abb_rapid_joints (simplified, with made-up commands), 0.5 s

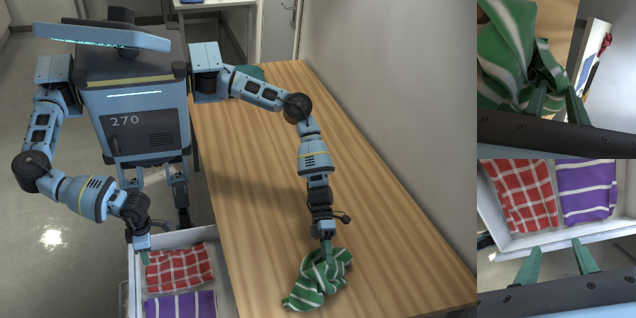R joints 92 12 -97 80 79 -79 -22, 485 -23 880, 0 0 -100, 100 2 0, 48. L joints 86 63 -114 66 -115 -11 -59, 606 534 856, 84 -13 -52, 52 -7 85, 30. Torso joints 487. Base. Camera 1283 109 1893, -75 15 -64, 20 98 0
T_ROB_R: MoveAbsJ [92.4,12.2,-96.7,80.0,79.4,-79.1,-21.6], v10, fine, tool0;
T_ROB_R: g_MoveTo 48.3;
T_ROB_L: MoveAbsJ [86.0,62.9,-113.8,65.9,-115.0,-10.7,-59.3], v10, fine, tool0;
T_ROB_L: g_MoveTo 29.9;
Set_torso [486.7];
Set_base [0.0,0.0,0.0];

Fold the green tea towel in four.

T_ROB_L: MoveAbsJ [89.6,61.0,-121.6,60.8,-119.8,-15.3,-50.3], v80, fine, tool0;
